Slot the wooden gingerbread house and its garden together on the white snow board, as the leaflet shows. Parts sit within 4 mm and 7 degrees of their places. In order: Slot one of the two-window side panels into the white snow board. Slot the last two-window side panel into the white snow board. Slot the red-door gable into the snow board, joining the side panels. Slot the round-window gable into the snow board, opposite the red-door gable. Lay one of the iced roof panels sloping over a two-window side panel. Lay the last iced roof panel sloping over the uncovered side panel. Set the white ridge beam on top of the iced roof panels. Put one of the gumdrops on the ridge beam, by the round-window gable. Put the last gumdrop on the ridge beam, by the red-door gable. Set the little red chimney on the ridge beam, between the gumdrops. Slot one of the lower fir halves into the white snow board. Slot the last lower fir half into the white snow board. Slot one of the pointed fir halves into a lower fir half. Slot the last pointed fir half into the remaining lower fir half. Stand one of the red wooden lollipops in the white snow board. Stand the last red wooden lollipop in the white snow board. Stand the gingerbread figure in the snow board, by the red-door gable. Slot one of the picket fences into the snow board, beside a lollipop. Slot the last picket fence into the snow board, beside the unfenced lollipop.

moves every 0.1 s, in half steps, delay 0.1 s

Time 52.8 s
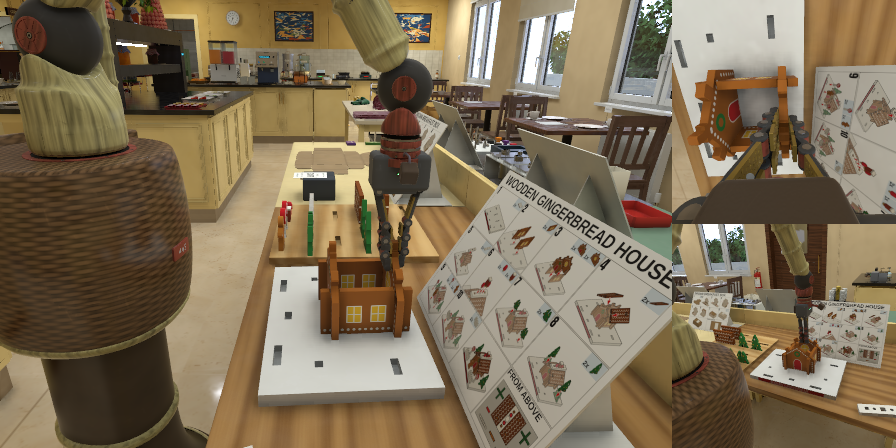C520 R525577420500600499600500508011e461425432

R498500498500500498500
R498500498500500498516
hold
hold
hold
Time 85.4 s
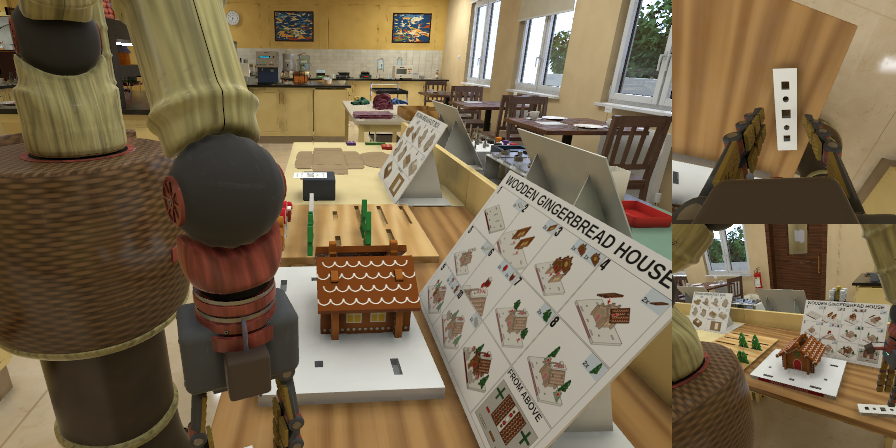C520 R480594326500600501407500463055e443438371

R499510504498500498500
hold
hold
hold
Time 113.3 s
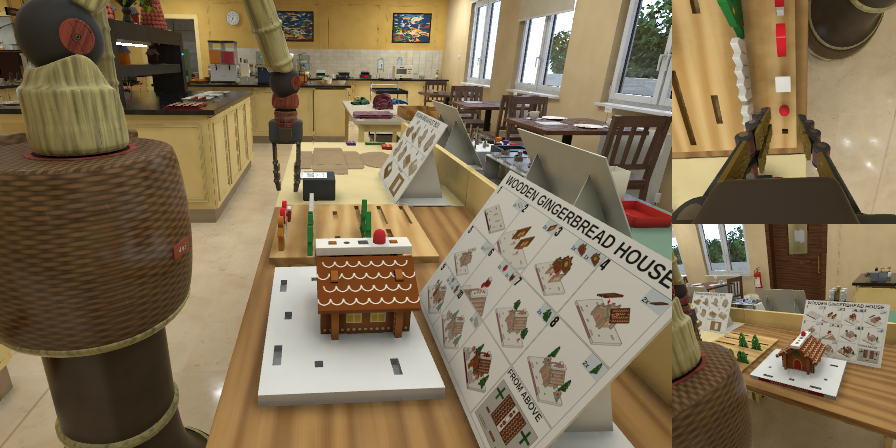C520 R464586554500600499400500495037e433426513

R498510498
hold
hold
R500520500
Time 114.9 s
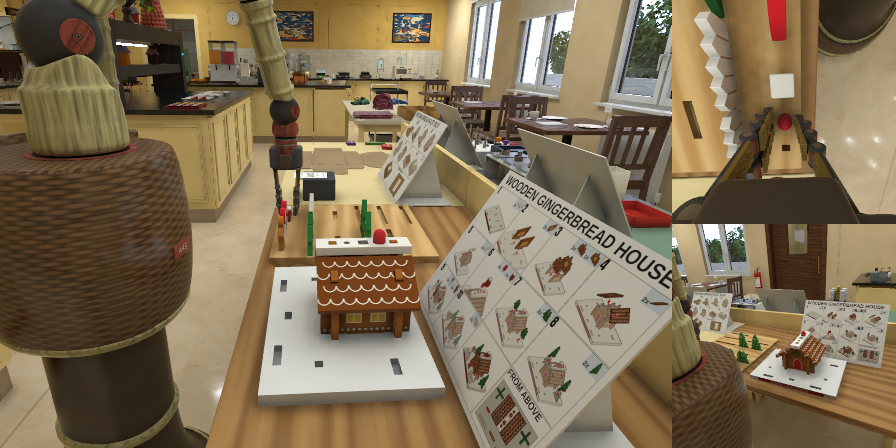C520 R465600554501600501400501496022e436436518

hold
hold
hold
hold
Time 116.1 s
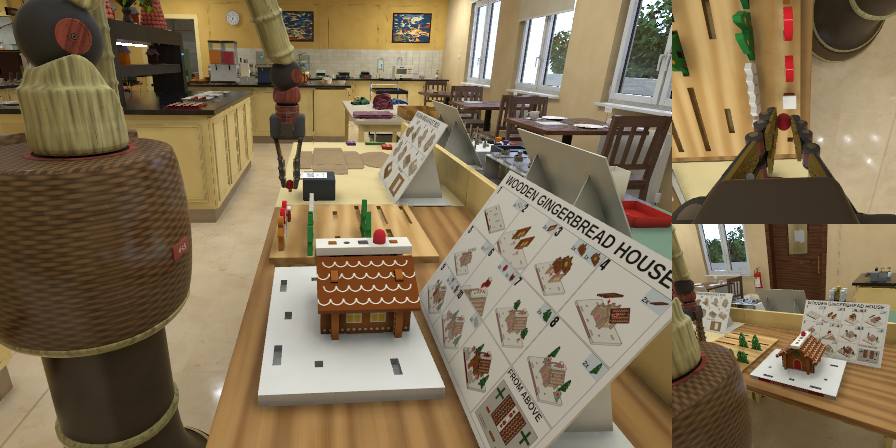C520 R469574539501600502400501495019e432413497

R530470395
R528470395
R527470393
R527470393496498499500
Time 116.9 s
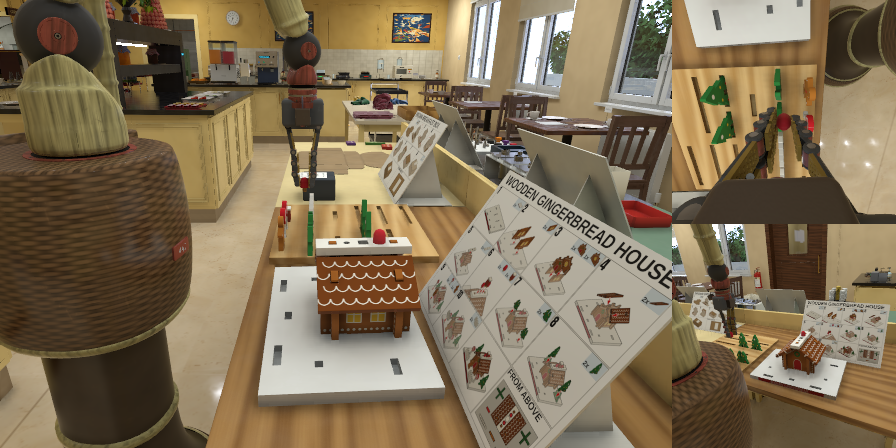C520 R483562493501600501400501494019e434402468

R530470395
R530470395
R530470395
R530468395
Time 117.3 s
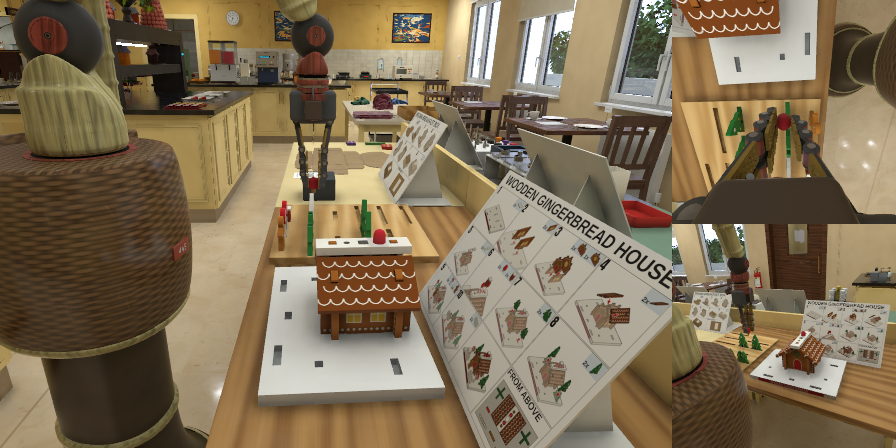C520 R490556471501600502400501493019e433399456

R530468395
R529470393
R529470393
R530470395
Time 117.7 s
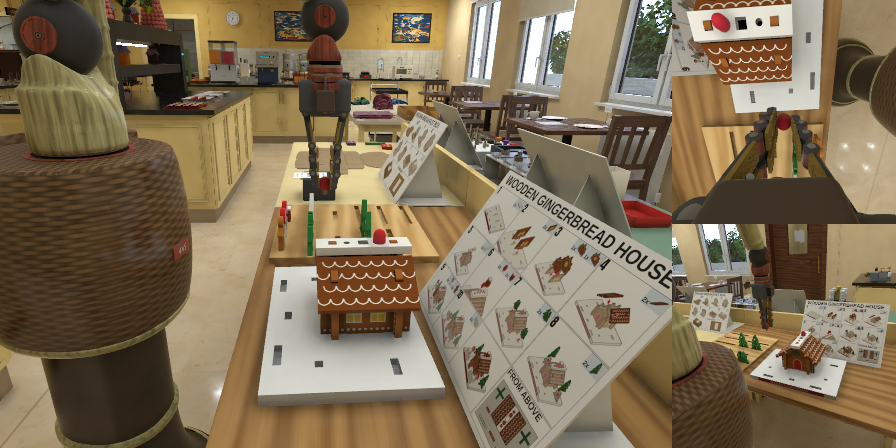C520 R496550448501600501400501493019e432397445

R530472395498498498500
R530478397
R525506410
R519540430
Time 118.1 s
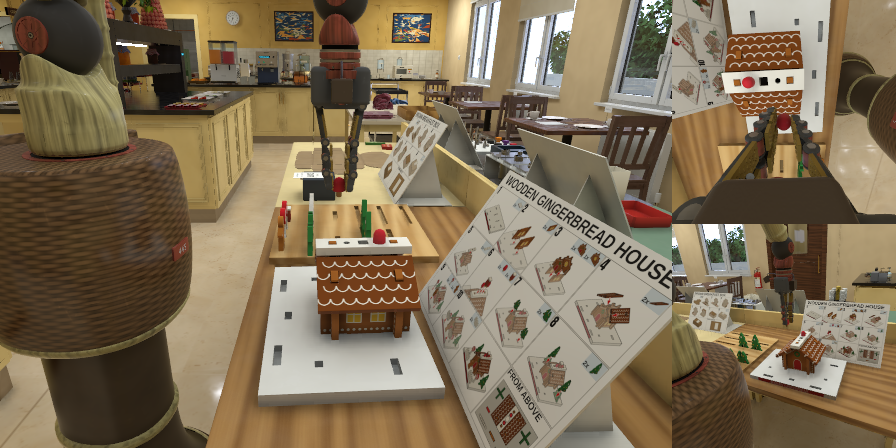C520 R503545426501600501400501492019e435398436

R511560459
R504562483
R498544498
R494524501
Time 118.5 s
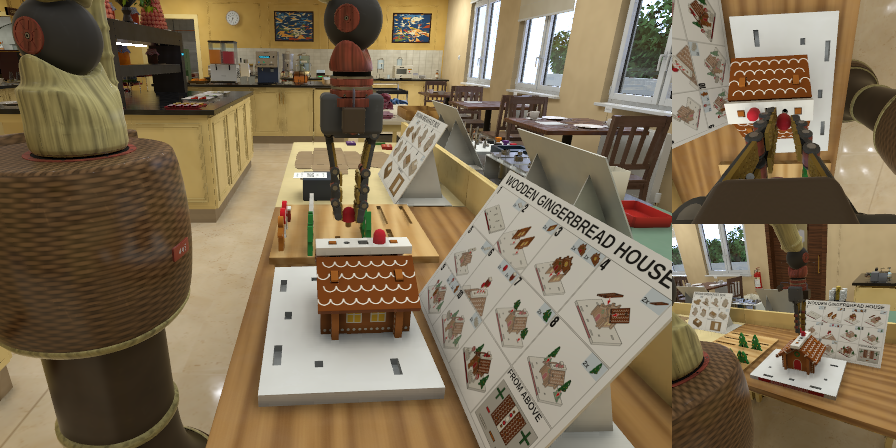C520 R505558418500600501400500492019e443405432

R496508501
hold
R500498498
hold
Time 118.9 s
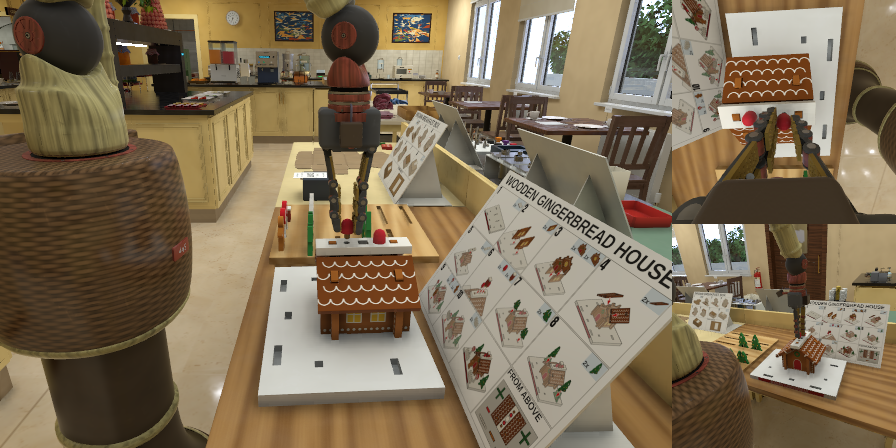C520 R505560418501600500400501492019e444406432

hold
R496502501498500500500
R496504501
R496506501498500500500
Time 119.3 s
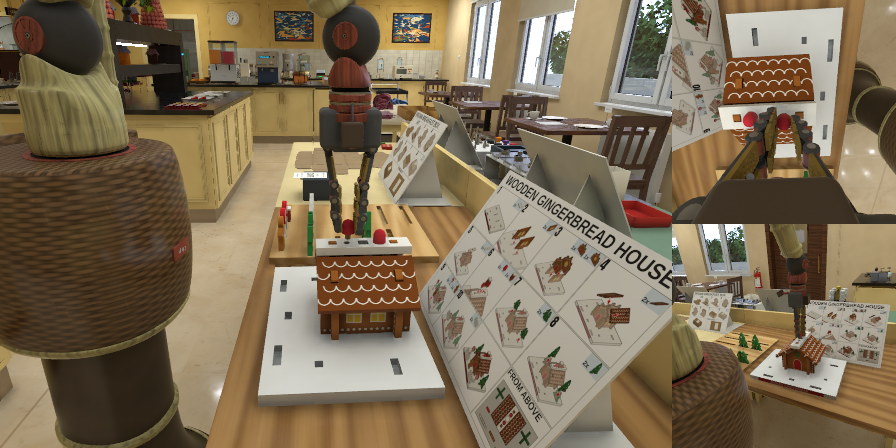C520 R505561418501600499400501492019e445406432

R498506498
R498506498
R498506498
hold
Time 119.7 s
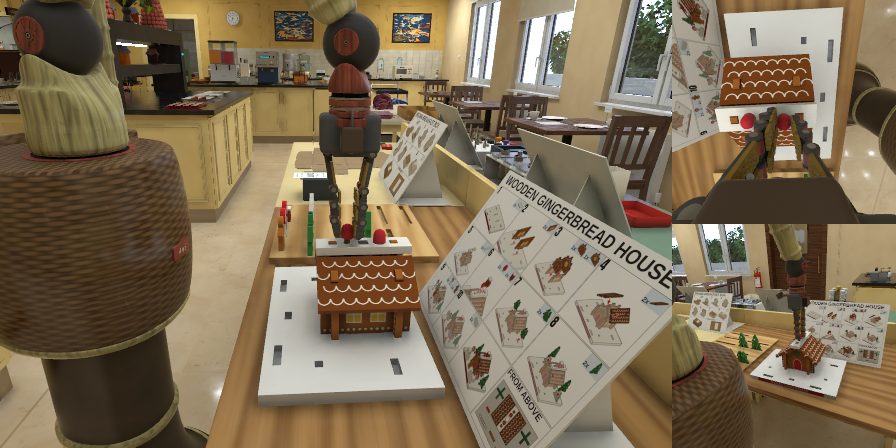C520 R505563418501600499400501492019e446407432

hold
hold
hold
hold
R498506498
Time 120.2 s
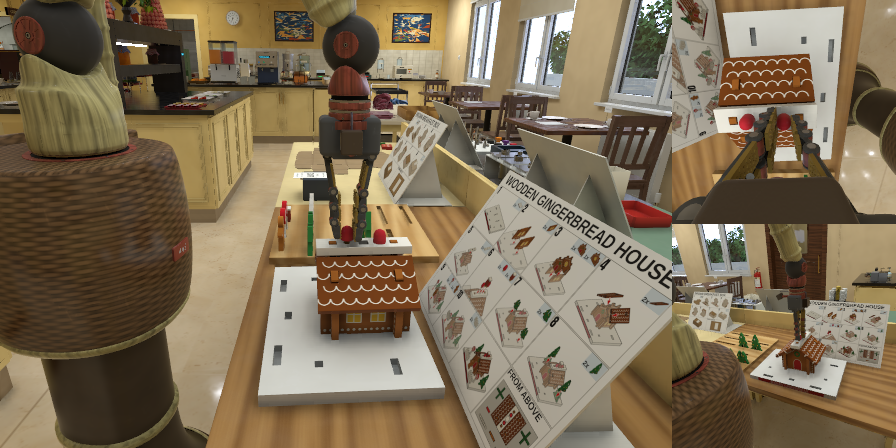C520 R505563418501600499400501492019e446408432

R498512498
R498510500
hold
hold
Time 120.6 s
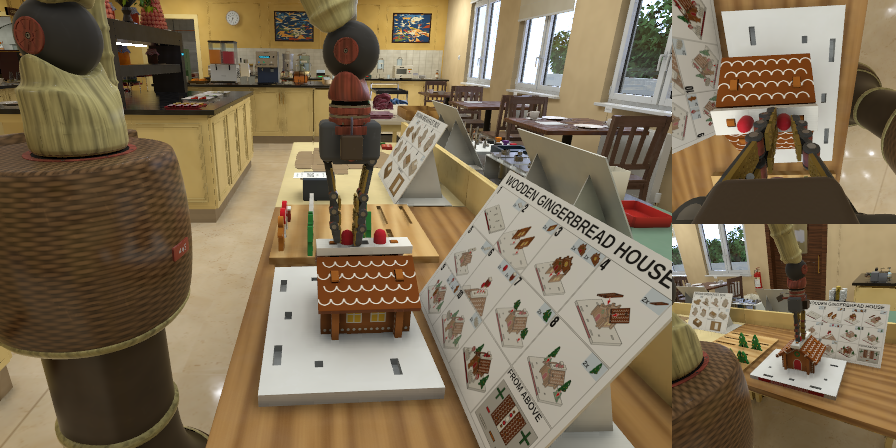C520 R505565418501600499400501492019e447409432

R498500498500500500517
hold
hold
hold
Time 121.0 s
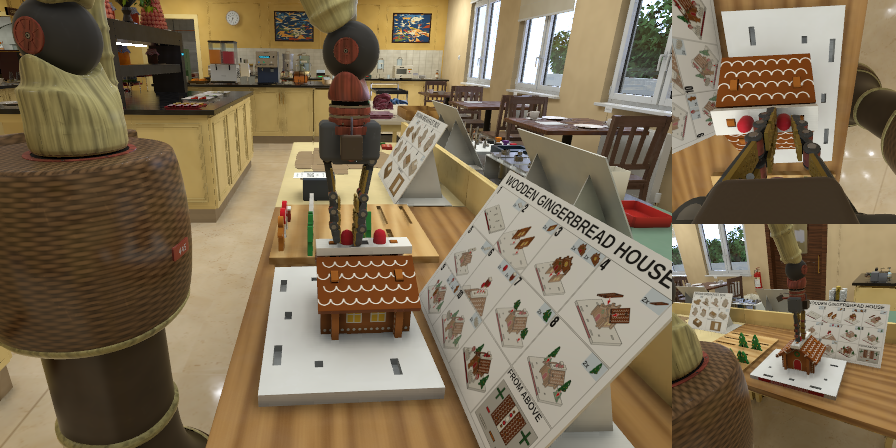C520 R505565418501600499400500492025e447409432

hold
hold
hold
hold
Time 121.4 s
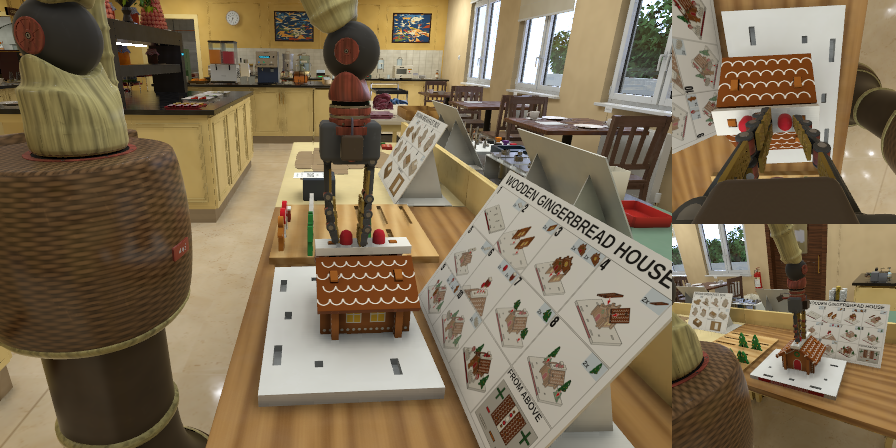C520 R505565418501600499400500492036e447409432

R497466503
R493436514500500500504
R483434545
R470458576
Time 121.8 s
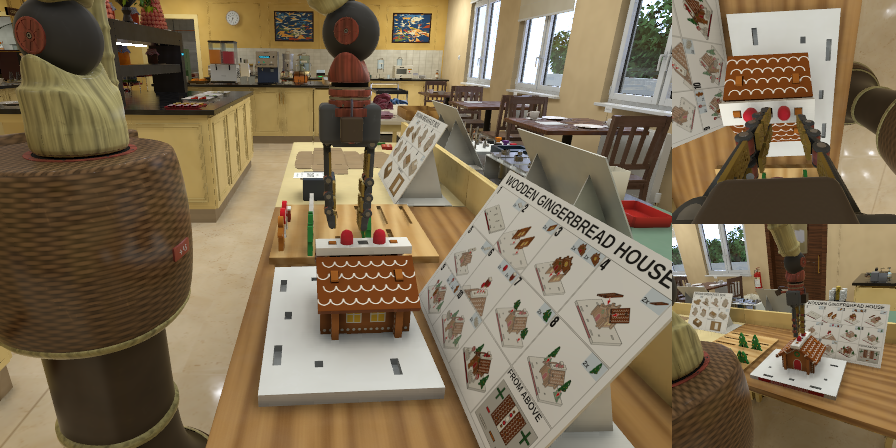C520 R504556423501600499400501492037e440403436

R466484596
R466506604
R464514604
R466514602
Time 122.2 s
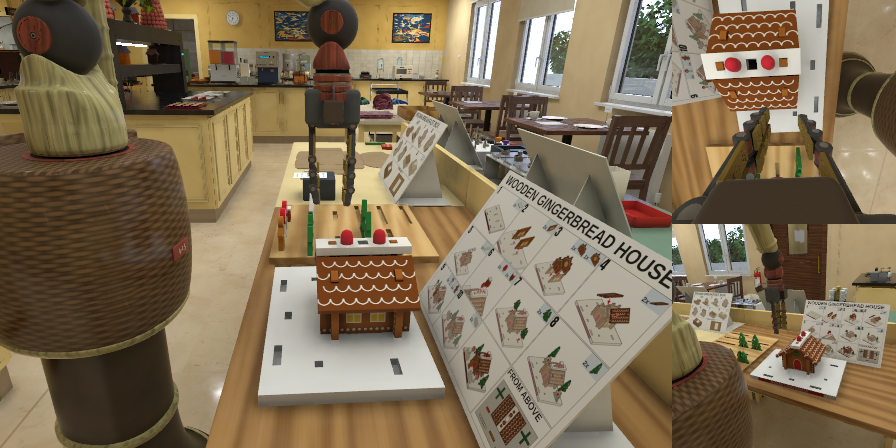C520 R497556445501600498400500492040e436400446

R463512601
R461512601504502499500
R462514603
R464514603
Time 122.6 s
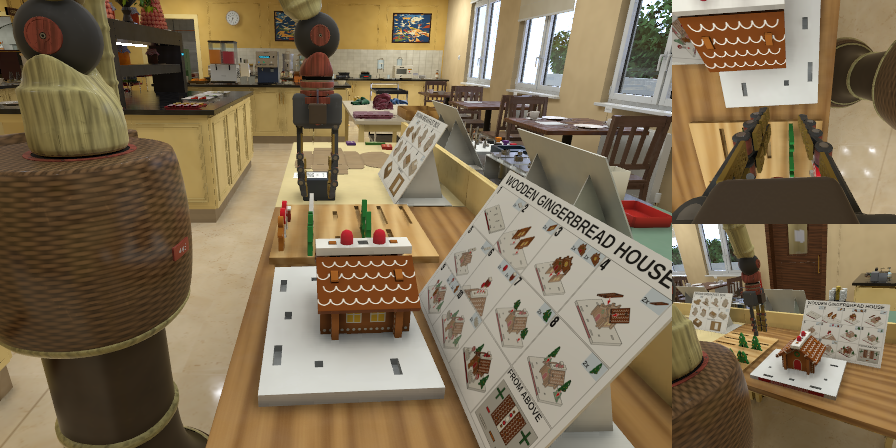C520 R489559468501600498400501493040e434400457

R464514603502500502500
R464512603
R464512603
R463514601504502501500
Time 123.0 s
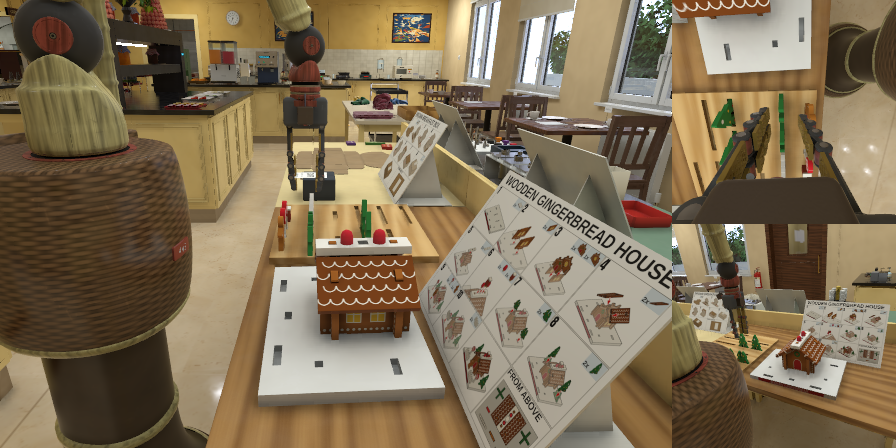C520 R482562491501600498400501493041e433402470

R463514601
R464512603
R464512603
R464514604
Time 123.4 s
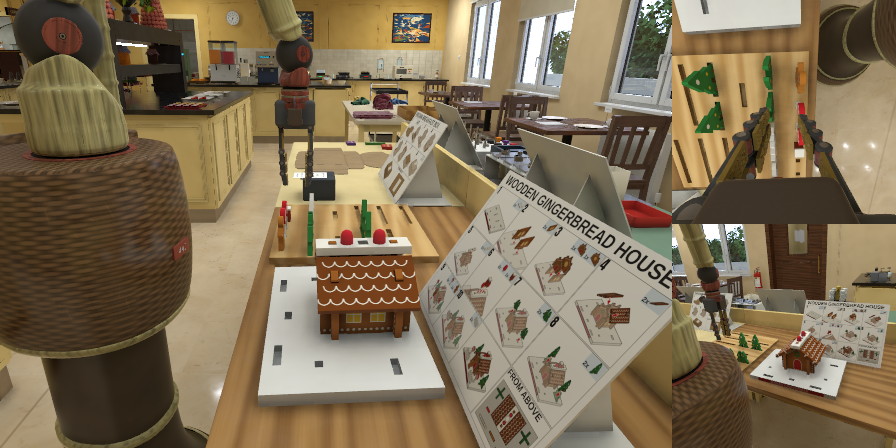C520 R474566513500600499400500494040e431406482

R466514602
R465518600
R468536587504502501500
R475556569
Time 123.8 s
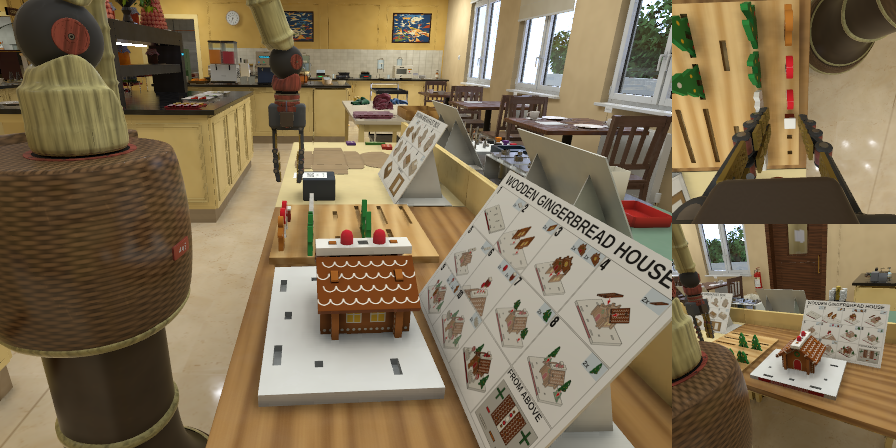C520 R467571535500600499400500495041e430412496

R485570540
R494568518
R497540503
hold
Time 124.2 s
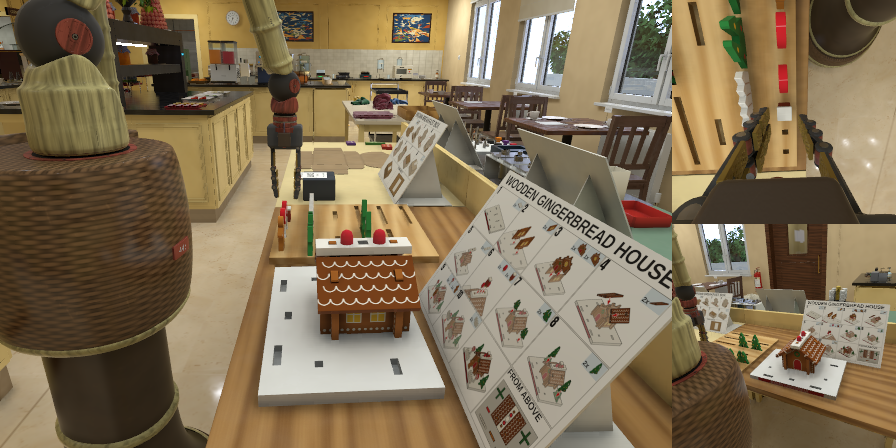C520 R465585541499600500400499495040e434422505

R495496497
hold
hold
R500498500
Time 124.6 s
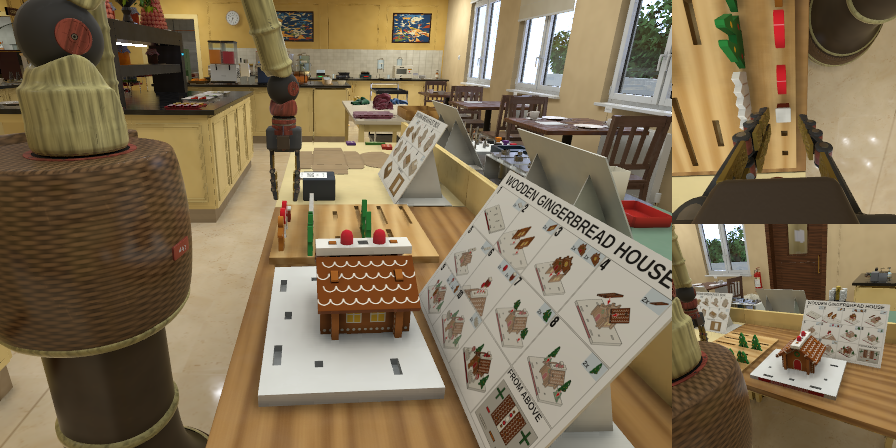C520 R465585540500600501400500495040e433422504

R500498500
R500498500
hold
hold
R498514498500500498500
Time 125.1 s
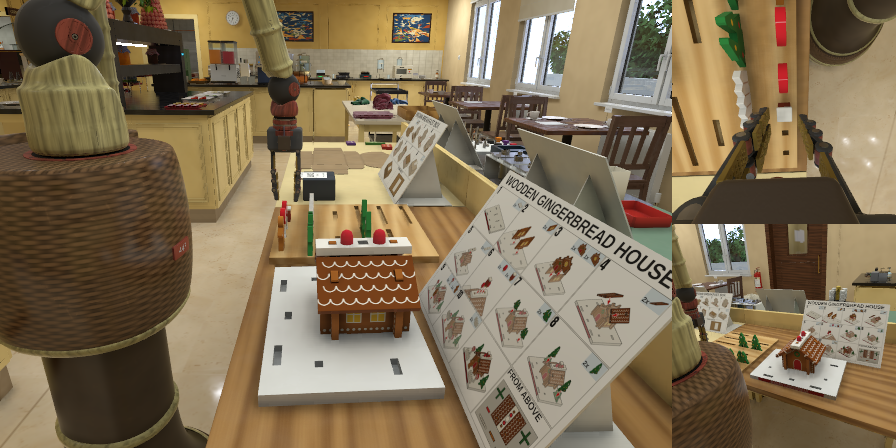C520 R465585541500600501400500495040e434422505

R498532498
R498540498
R500534498
R497520497500500498500
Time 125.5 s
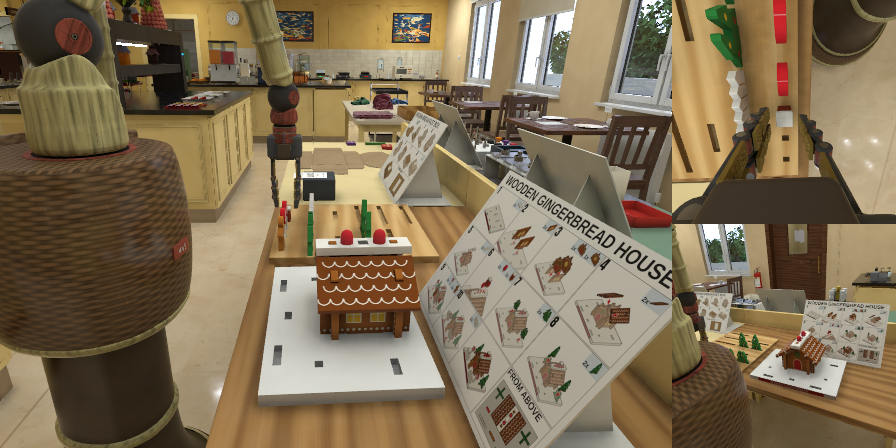C520 R465592541500600500400500495041e436428508

R497504497
hold
R498496498500500500475
hold
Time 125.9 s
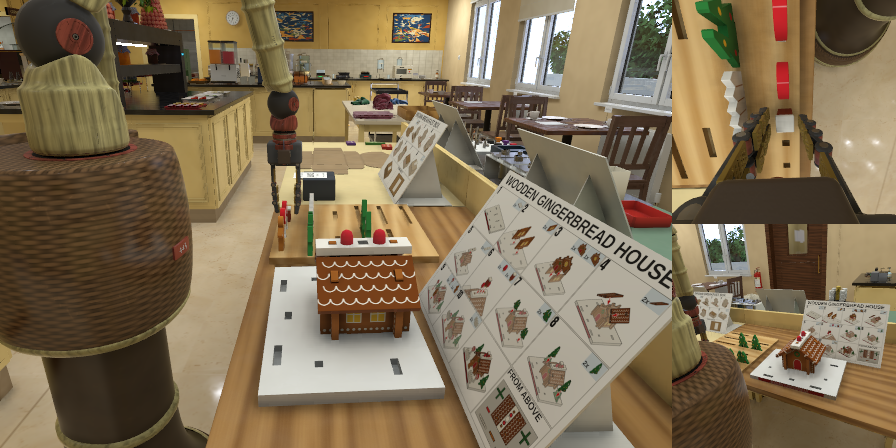C520 R465594541501600500400501495040e436429509

hold
hold
hold
R497496497
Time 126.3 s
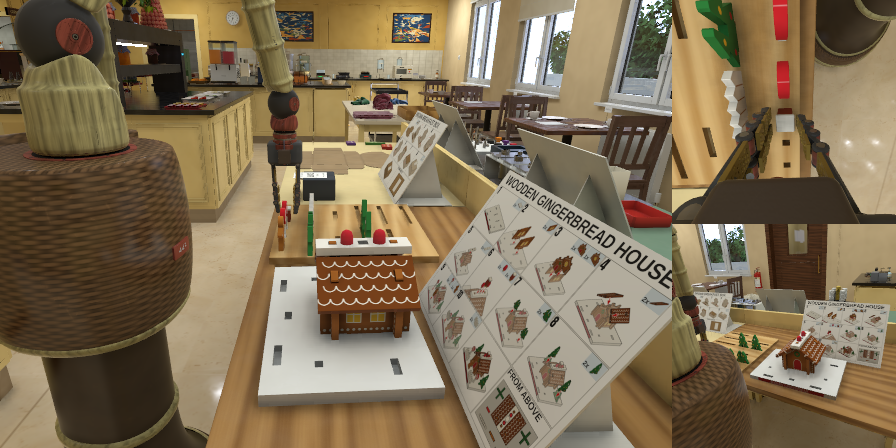C520 R465594541501600500400501495028e437429509

hold
hold
hold
hold
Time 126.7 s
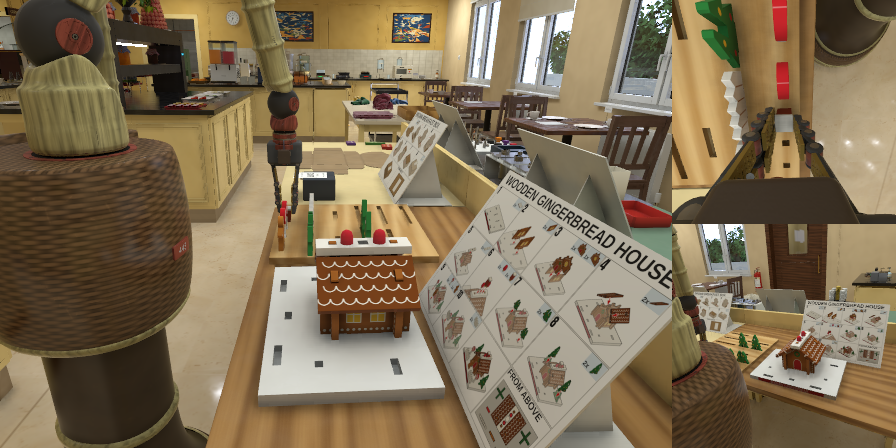C520 R465594541501600500400501495024e437429509

hold
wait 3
R497494497
hold
hold
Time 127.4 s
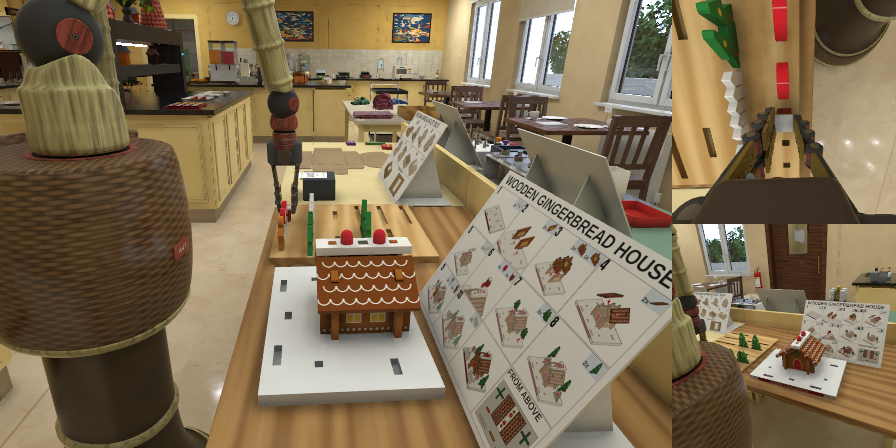C520 R465594541501600500400501495024e436429509

hold
R497466497
R497430497
R501406487
R505400476
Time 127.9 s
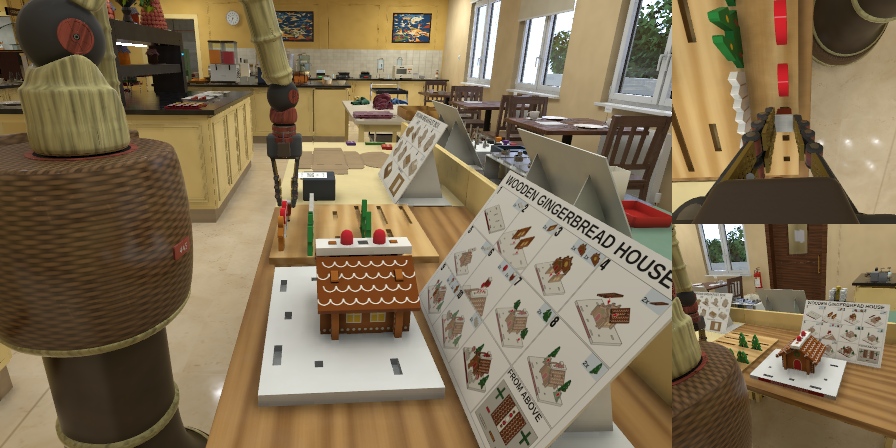C520 R465585540501600500400501495024e432419503

R514402462
R522414444
R528430426
R532446415
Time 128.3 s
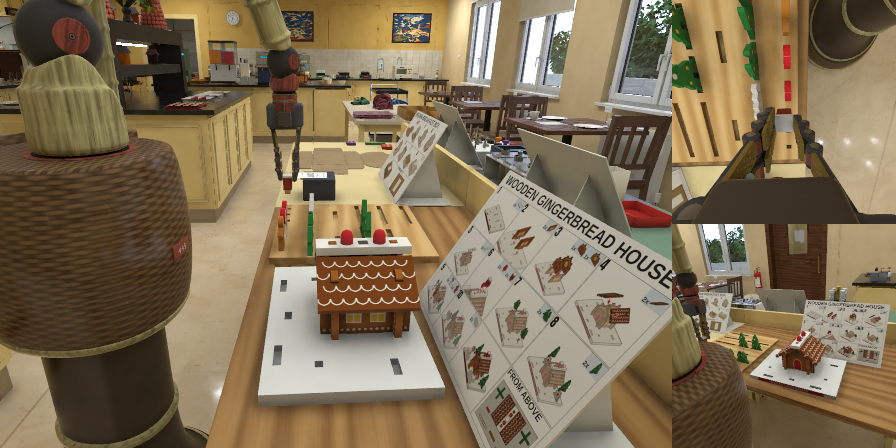C520 R469565530501600501400501495024e427406488

R533460409
R534470404
R535474402
R535476402498498498500
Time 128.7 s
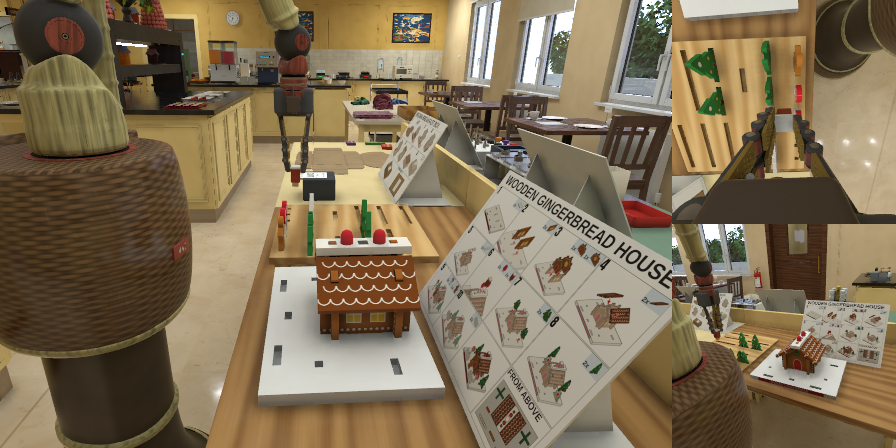C520 R477557510501600501400501495024e427401475

R535476400
R537476401
R537476401498500500500
R535476402
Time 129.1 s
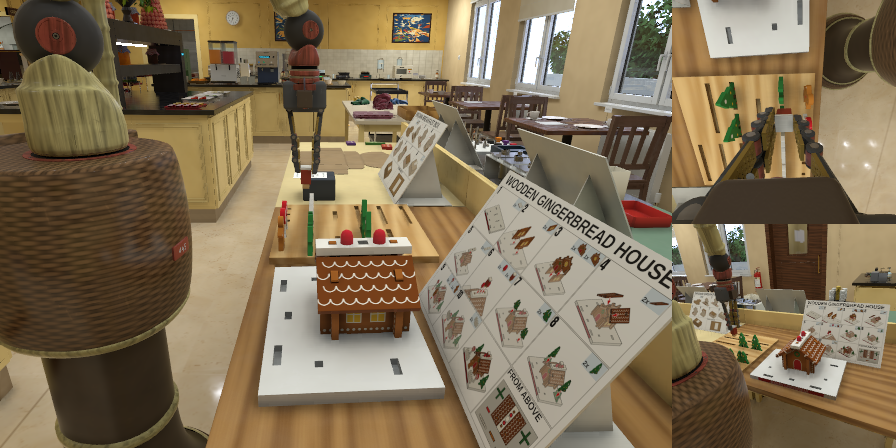C520 R485553489501600501400501494024e428398464

R535476402498498498500
R535476400
R537476399
R537476401
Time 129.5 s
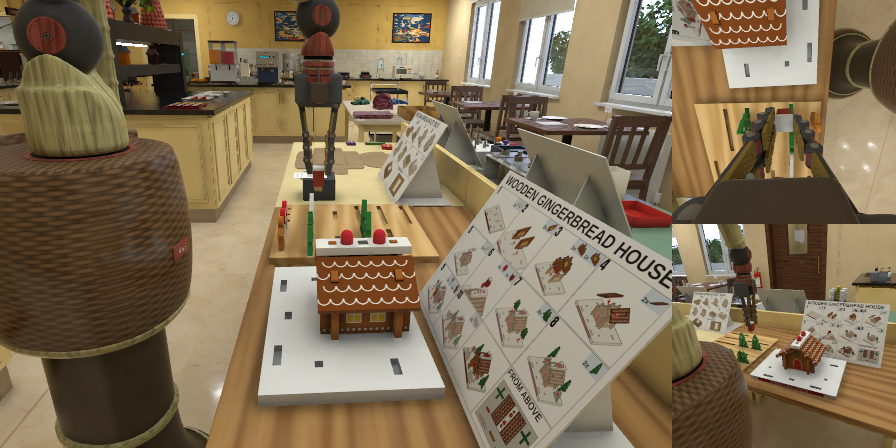C520 R493548468501600501400501493024e428396454

R537476401
R537476401
R535476400498498500500
R537476399
